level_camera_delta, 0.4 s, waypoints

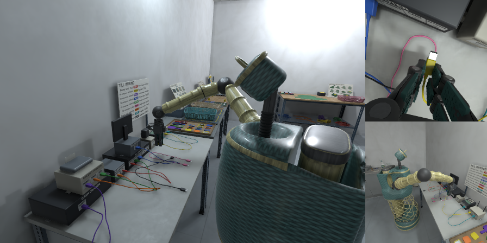R -156 580 1257, 0 100 1, 23 -1 97, 14. Base. Camera 1474, 1 31 95, 100 -2 0

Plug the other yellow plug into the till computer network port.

R463544501500508501486
